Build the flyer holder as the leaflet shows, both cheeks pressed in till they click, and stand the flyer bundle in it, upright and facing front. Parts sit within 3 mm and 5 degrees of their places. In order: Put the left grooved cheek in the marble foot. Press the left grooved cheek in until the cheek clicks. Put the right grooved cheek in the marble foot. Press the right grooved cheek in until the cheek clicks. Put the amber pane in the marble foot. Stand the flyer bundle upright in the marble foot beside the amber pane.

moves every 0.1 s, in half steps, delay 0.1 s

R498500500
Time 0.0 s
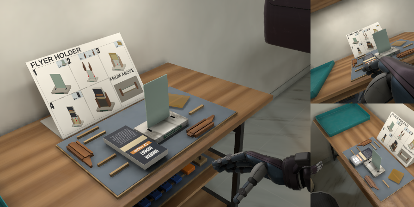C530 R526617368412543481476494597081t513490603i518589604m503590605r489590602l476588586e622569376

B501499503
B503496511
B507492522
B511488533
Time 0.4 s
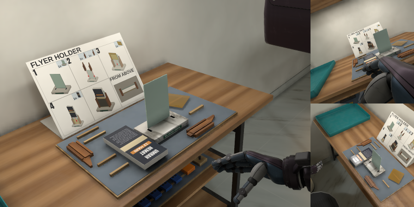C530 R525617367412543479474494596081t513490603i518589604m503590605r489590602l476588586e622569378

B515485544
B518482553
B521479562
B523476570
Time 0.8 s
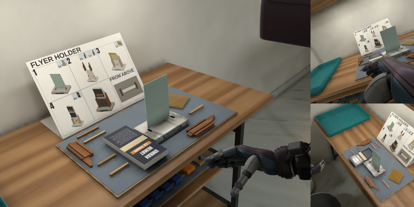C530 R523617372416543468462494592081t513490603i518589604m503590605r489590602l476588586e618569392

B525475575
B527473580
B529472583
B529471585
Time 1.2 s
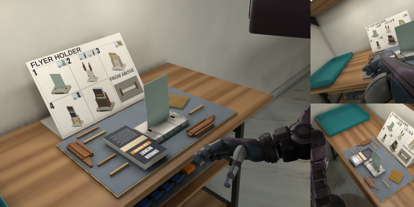C530 R518617377425543450443494582081t513490603i518589604m503590605r489590602l476588586e607569417

B529472584
B528473582
B527474580
B525475574
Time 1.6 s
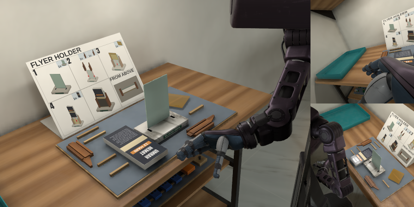C530 R512617382439543434425494566081t513490603i518589604m503590605r489590602l476588586e589569442

B523477568
B520479560
B517482551
B514485542
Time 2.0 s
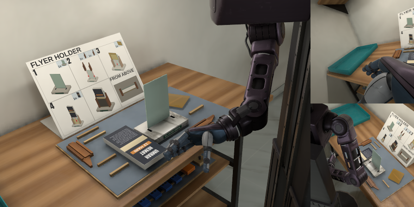C530 R506617385452543424414494551081t513490603i518589604m503590605r489590602l476588586e569569458

B510490531
B506494520
B503497509
R501500496
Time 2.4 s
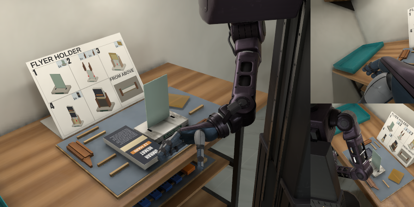C530 R503617386458543420410494544081t513490603i518589604m503590605r489590602l476588586e559569465

hold
hold
hold
hold
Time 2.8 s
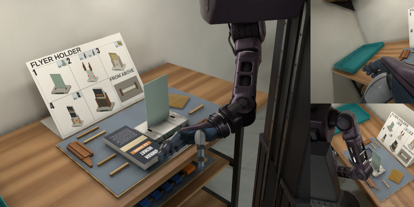C530 R503617386458543420410494544081t513490603i518589604m503590605r489590602l476588586e558569465

hold
hold
R447488502515482510500t500511501i500488501m500488500r500488500l500491504
R394476507531466519500
R358468514541456525500t500513501i500488500m500488500r500489500l500493503e416506543
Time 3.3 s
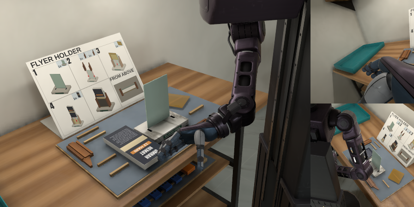C530 R501617386460544420409491541081t513492604i518585605m503586605r489587602l476585587e557569466

R356470516543454525500t500505501i500499500m500499500l500496502e402504543
R361474518540456527500t501519500i500492501m500495500r500496500l501496502e379498546
R361478522540458527500t500507500i500496500m500498500
R364486529541460525500t501520497i500488499m500493499
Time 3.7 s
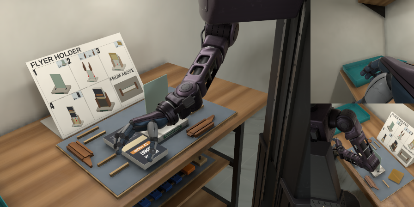C530 R474612389475561425405468506056t513507606i518575606m503577605r490575602l477577591e538570474

R365492533541460525500t500492499i500503499m500499500
R366500539541462525500i500505500
R371504544541466523500t499487500
R377510549541468523500
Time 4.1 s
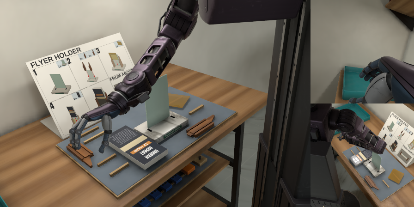C530 R448611396482576437415456471049t513510605i518572605m503573605r490574602l477575592e508563482

R378516553543468521500
R387526559542470519500
R392534568542474519500
R409546577542476517500e455500450
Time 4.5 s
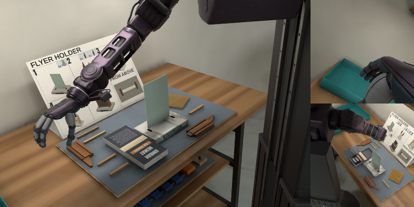C530 R423614407481588456431457442056t512505604i518574606m503573605r490574602l477575592e491555479

R422554585544480513500
R455566594543484507500
R493574594540490500500
R541574587535498493500
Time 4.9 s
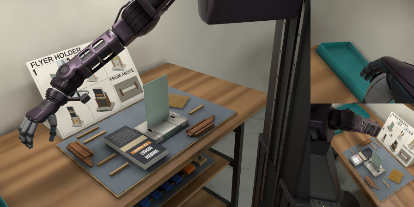C530 R408625424478595479445470422056t512505604i518574606m503573605r490574602l477575592e482555468

R578566571528504488500
R607554553519508483500
R614542536511508482500e539480571
R582524519504506486500e523480548
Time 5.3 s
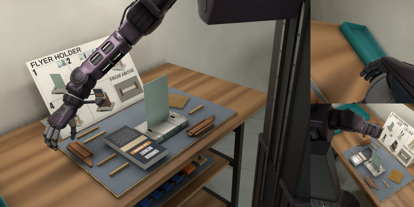C530 R420639440485599498443490418056t512505604i518574606m503573605r490574602l477575592e487556475

Re507490519
hold
hold
hold
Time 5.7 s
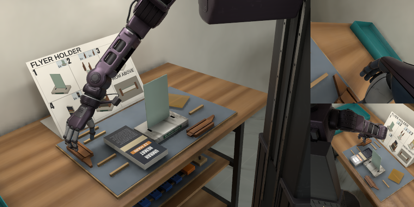C530 R430642443491600500441495420056t512505604i518574606m503573605r490574602l477575592e490553481

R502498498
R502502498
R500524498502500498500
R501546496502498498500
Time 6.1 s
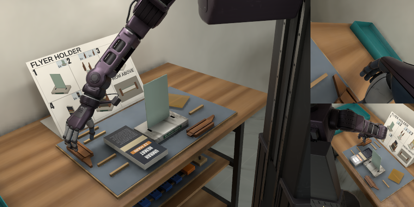C530 R430642443491600500441495420056t512505604i518574606m503573605r490574602l477575592e490553481

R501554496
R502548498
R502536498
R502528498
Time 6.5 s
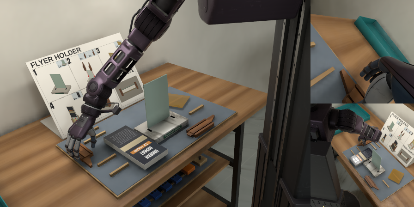C530 R430651443492600501442496419056t512505604i518574606m503573605r490574602l477575592e491561471

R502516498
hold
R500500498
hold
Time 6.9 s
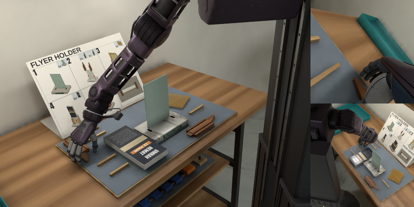C530 R431655443492600501441496419056t512505604i518574606m503573605r490574602l477575592e491564465

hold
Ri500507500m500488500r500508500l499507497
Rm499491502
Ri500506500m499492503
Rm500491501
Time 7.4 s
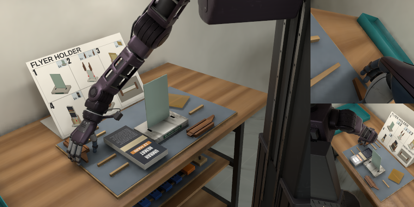C530 R431655443492600501441496419055t512505604i518579606m503565606r489580602l477579590e491564465

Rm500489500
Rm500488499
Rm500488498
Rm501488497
